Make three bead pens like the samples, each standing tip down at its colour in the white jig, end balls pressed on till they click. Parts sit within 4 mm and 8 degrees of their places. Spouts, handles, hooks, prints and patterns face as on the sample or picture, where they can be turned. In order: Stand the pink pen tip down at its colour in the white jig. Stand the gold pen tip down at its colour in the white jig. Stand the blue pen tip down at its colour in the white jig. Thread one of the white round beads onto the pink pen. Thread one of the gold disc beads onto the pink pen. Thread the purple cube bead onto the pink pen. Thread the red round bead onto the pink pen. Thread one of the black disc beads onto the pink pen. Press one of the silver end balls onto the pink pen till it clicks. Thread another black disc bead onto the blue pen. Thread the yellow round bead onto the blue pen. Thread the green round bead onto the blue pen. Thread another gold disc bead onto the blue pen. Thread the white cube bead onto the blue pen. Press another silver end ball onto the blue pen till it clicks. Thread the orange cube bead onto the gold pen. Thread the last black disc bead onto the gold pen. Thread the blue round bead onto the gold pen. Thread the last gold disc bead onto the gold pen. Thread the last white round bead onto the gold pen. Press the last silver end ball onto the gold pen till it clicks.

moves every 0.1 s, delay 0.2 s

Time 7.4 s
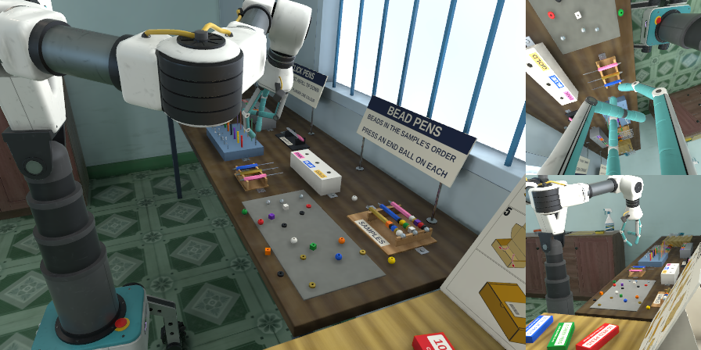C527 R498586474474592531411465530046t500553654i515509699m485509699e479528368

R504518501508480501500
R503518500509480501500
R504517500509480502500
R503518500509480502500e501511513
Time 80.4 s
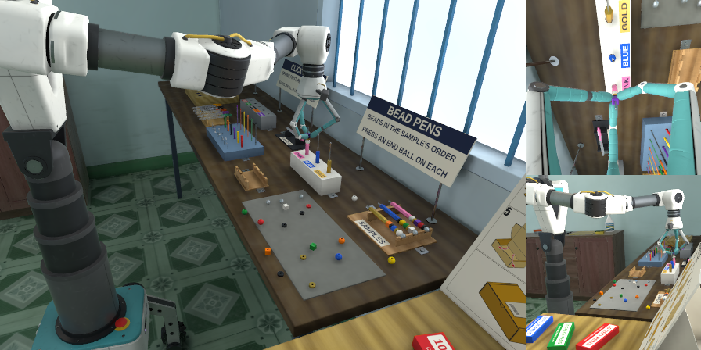C527 R534606506500600501403500524010t500492667i512507666m489506667e478534432

Rt500498500i502501500m498501500
R498498500t500497500m498501500
R498491500t500493500i505503500m495502500
R498482500t500487500i509505500m491505500e503488500
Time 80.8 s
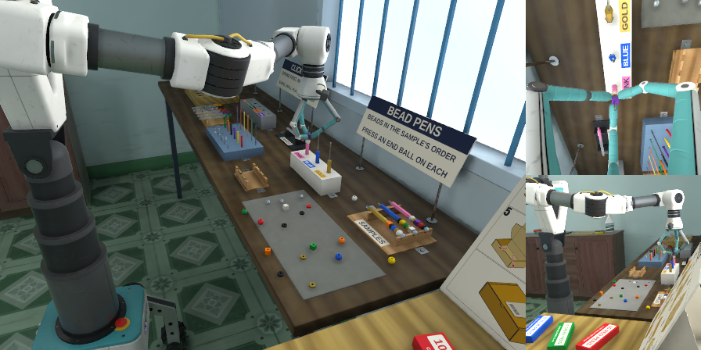C527 R534606506500600501403500524016t500489667i514508667m487507667e478534432

R498467498t500486500i511506502m489506500
R495458493499501500500i506504500m493504500
R488467476499502500500i501501500
R479485458500503500500
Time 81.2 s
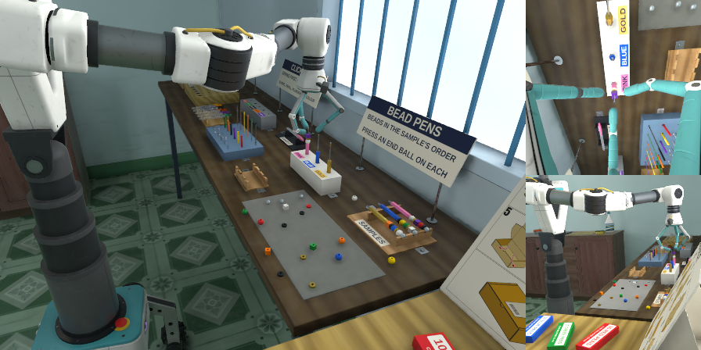C527 R534599506500600500403500524041t500474668i525514668m477513667e479531431

R474505446500504500500
R473516442500504501500
R472522443500504501500
R473524445500504501500
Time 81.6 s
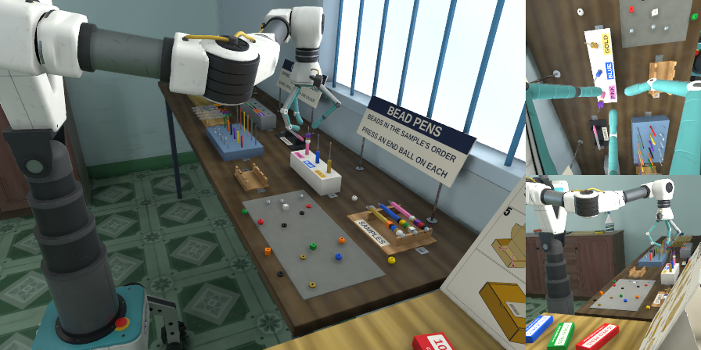C527 R527595492501600500404501527043t500472668i524514668m476514667e483532414

R473525445499504501500e491518439
R473525445499504501500
R472525445499504501500
R472525445500504501500
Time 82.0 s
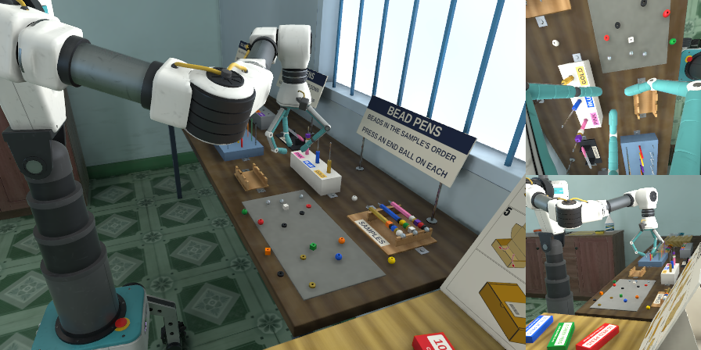C527 R518603472501600500405500532043t500472668i524514668m476514667e481541391

R473525445500504500500
R473524445500504500500
R474524446499504500500
R475524449499504501500
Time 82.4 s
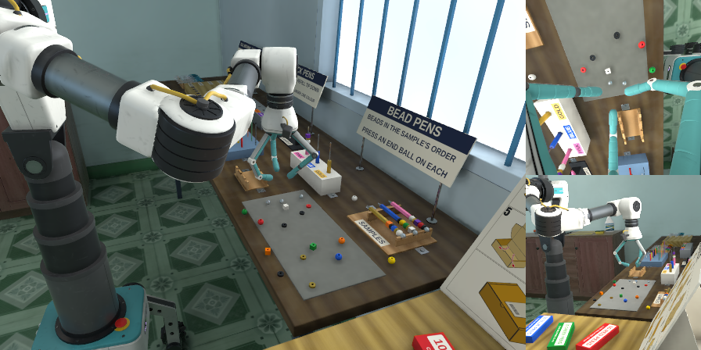C527 R507614450501600501407501537043t500472668i524514668m476514667e472547365

R479522459
R484520470
R490515481500501500500
R493512488
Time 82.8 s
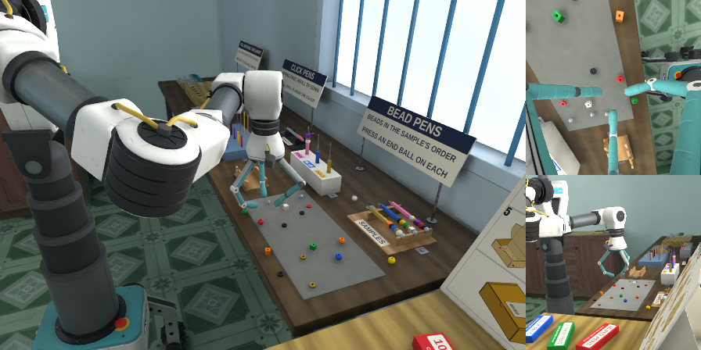C527 R500621436500600500409500541043t500472668i524514668m476514667e465548353

R496507493
R497505497
R498502499
hold
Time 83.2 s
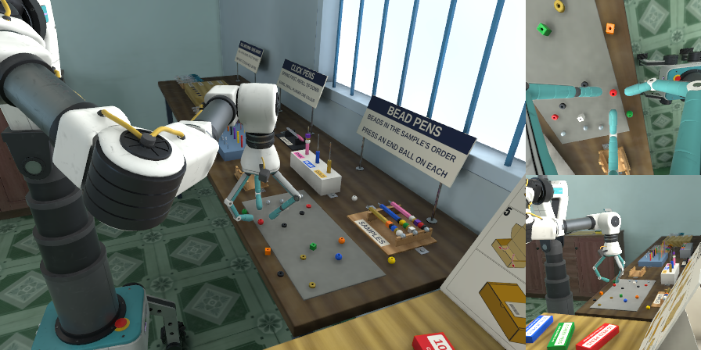C527 R498625431500600500409500541043t500472668i524514668m476514667e461549348

R499499500
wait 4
R500505501t500505500i496497500m504498500
R500510501
R500513501t500505500i496498500m504498500
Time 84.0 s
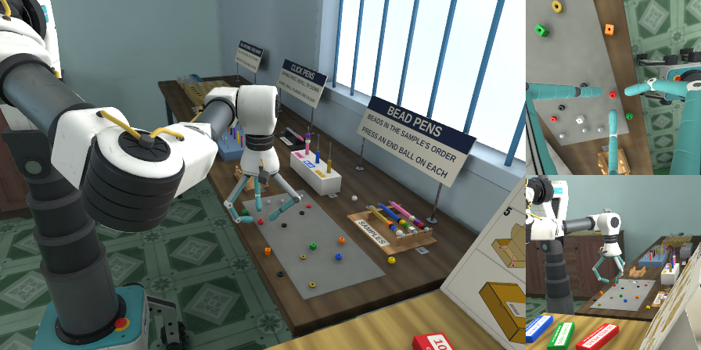C527 R498626431500600500409500541043t500472668i524514668m476514667e460549347

R500511501t500505500i495498500m504498500
R499507501t500505500i496498500m504498500
Rt500505500i496497500m504498500
Rt500505500i496497500m504498500
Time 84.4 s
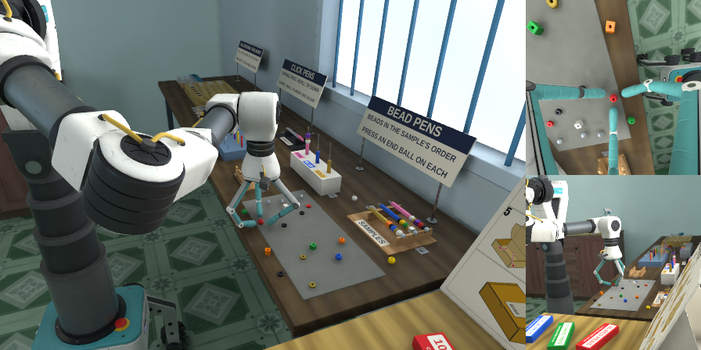C527 R498630431500600500409500541030t500479667i519511668m481511667e460551348

Rt500505500i496498500m504498500
Rt500505500i496498500m504497500
Rt500505500i496498500m504497500
Rt500505500i496498500m504498500
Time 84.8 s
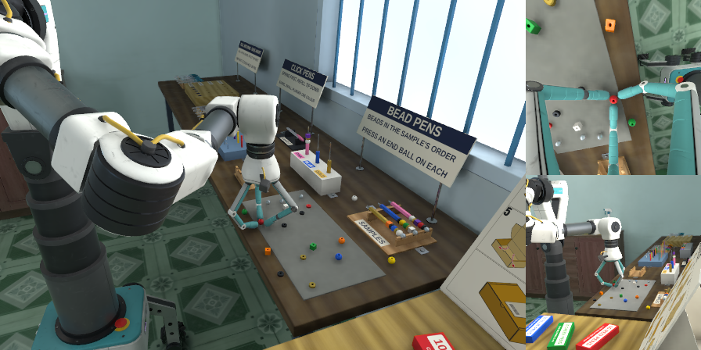C527 R498631431500600500409500541017t500487667i513507667m486508667e460551348

R499498500t500500499i499499499m501500499
R499492501t500502498i496498497m504498497
R501483504t500504497i494496496m506496496
R507474517500502500500
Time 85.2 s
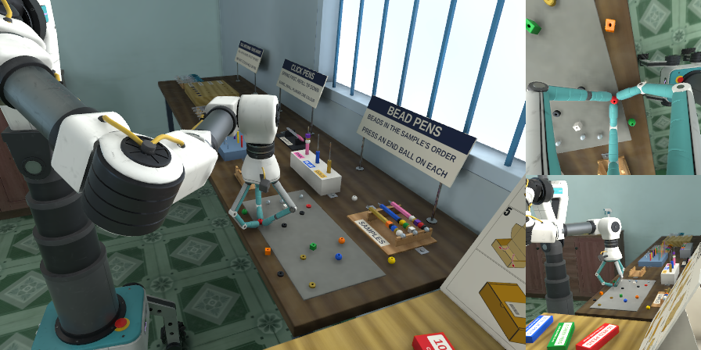C527 R498631431500600500409500541011t500490668i511506668m489507668e460551348

R513469531500503500500
R519468545499505500500
R522469553499506500500
R523470557500506500500e529491553
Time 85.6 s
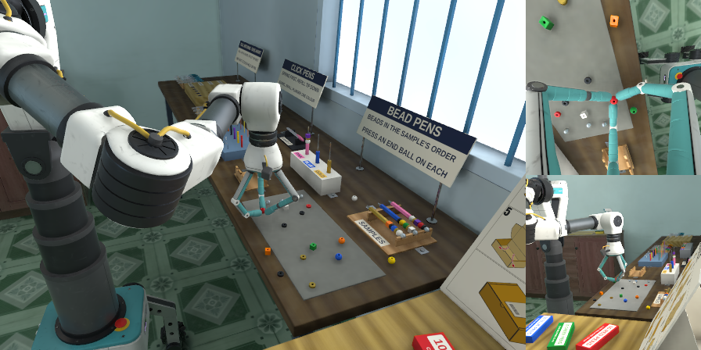C527 R501622438500600501410500543009t500490667i510506667m489506666e466549356

R524470558500506500500
R524470557500506499500
R524471557500506499500
R524471557500506499500
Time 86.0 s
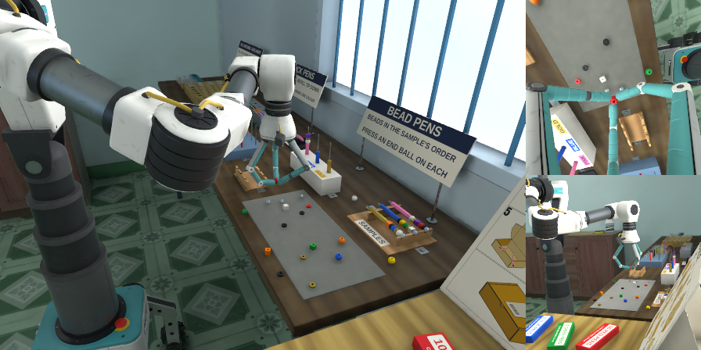C527 R509613454500600500413500549009t500490667i510506667m489506666e474547370

R524471557500506499500
R524471558500506499500
R524471558501506499500
R524472557501506499500
